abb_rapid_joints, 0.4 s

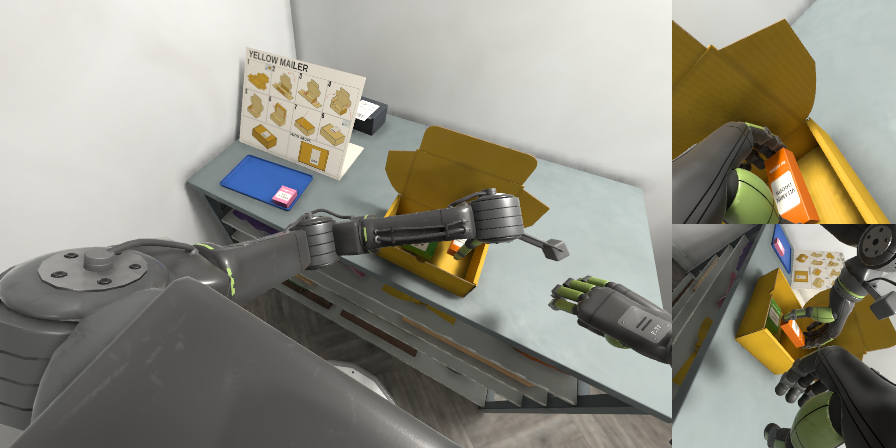R joints 1 37 11 123 70 -79 -64, 417 -267 132, 45 -2 -89, 25 96 11, 30, tips 14 24 124, 21 69 125, 4 69 125, -13 70 122, -27 72 109. L joints 48 -1 -59 88 8 -96 56, 507 -68 101, 0 5 -100, -100 3 0, 80, tips 15 -1 124, 21 -96 125, 4 -97 125, -13 -91 122, -27 -91 109. Torso joints 448. Base. Head 29 54. Camera 86 32 607, 51 29 -81, 49 -87 0
T_ROB_R: MoveAbsJ [1.2,37.0,10.6,122.9,69.9,-79.5,-63.5], vmax, fine, tool0;
T_ROB_R: g_MoveTo 30.3;
T_ROB_R: Set_thumb [14.5,23.9,124.2];
T_ROB_R: Set_index [21.1,69.4,125.1];
T_ROB_R: Set_middle [4.1,69.2,125.4];
T_ROB_R: Set_ring [-12.8,70.2,121.6];
T_ROB_R: Set_little [-27.2,71.9,109.0];
T_ROB_L: MoveAbsJ [48.0,-1.5,-58.8,87.7,8.2,-95.6,55.7], vmax, fine, tool0;
T_ROB_L: g_MoveTo 79.7;
T_ROB_L: Set_thumb [14.6,-1.4,124.3];
T_ROB_L: Set_index [21.1,-95.7,125.0];
T_ROB_L: Set_middle [4.0,-96.6,124.9];
T_ROB_L: Set_ring [-12.9,-91.4,121.7];
T_ROB_L: Set_little [-27.5,-90.6,108.7];
Set_torso [448.0];
Set_base [0.0,0.0,0.0];
Set_head [29.3,54.2];

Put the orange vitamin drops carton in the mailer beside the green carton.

T_ROB_R: MoveAbsJ [1.1,37.0,10.6,122.9,69.9,-79.5,-63.5], vmax, fine, tool0;
T_ROB_R: g_MoveTo 30.0;
T_ROB_R: Set_thumb [14.4,24.3,124.2];
T_ROB_R: Set_little [-27.1,72.0,108.9];
T_ROB_L: MoveAbsJ [44.5,-0.5,-63.8,81.2,6.2,-85.8,60.0], vmax, fine, tool0;
T_ROB_L: g_MoveTo 65.0;
T_ROB_L: Set_thumb [15.1,-14.9,124.8];
T_ROB_L: Set_index [21.3,-87.3,125.8];
T_ROB_L: Set_middle [4.0,-92.7,125.0];
T_ROB_L: Set_ring [-12.6,-91.0,121.7];
T_ROB_L: Set_little [-27.8,-92.1,108.2];
Set_head [29.2,54.2];
